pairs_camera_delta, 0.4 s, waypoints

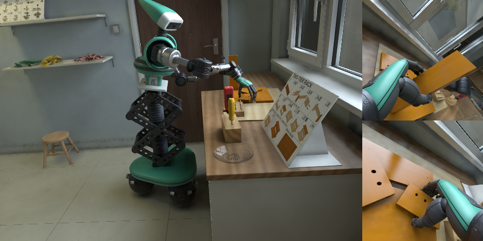R 425 -156 1735, 9 93 36, 89 9 -45, 77, tips 15 1 125, 21 94 126, 3 93 126, -13 93 122, -28 91 108. L 375 -339 1904, -22 38 -90, -97 0 24, 54, tips 15 -11 124, 24 -80 125, 6 -80 125, -10 -43 56, -22 -42 51. Base. Camera 1291, -9 -93 -36

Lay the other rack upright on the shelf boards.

R: position x=-1 y=-5 z=-2 rotation rx=-0.1 ry=+0.0 rz=-0.1 grip=+14 thumb thumb_x=+0 thumb_y=-8 thumb_z=+0 index index_x=+0 index_y=+6 index_z=-1 middle middle_x=+1 middle_y=+6 middle_z=+0 ring ring_x=+0 ring_y=+6 ring_z=+0 little little_x=+0 little_y=+8 little_z=-3 | L: position x=+0 y=+0 z=+0 grip=-15 thumb thumb_x=+2 thumb_y=-31 thumb_z=-6 index index_x=-1 index_y=+15 index_z=-3 middle middle_x=-1 middle_y=+15 middle_z=-4 ring ring_x=+0 ring_y=+1 ring_z=+0 little little_x=+1 little_y=+0 little_z=+0 | base forward=+0 left=+0 turn_left=+0.0
